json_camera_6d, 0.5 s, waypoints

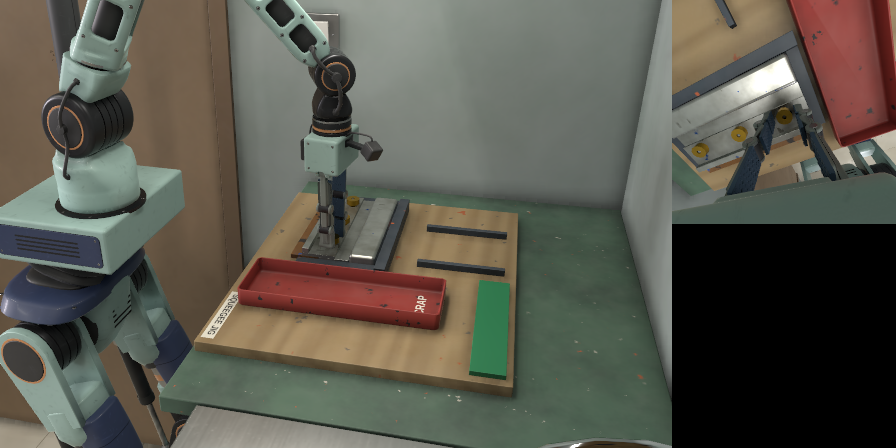R -6 11 1259, 0 89 45, -39 42 -82, 35. Base. Camera 644, 0 -90 -44
{"arm": {"position": [-0.006, 0.011, 1.259], "rotation": [0.921, 0.173, -0.349, -0.390, 0.417, -0.821], "gripper": 0.035}, "base": [0.000, 0.000, 0.000]}

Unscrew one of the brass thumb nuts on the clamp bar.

{"arm": {"position": [-0.006, 0.011, 1.259], "rotation": [-0.018, 0.448, -0.894, -1.000, -0.006, 0.017], "gripper": 0.035}, "base": [0.000, 0.000, 0.000]}
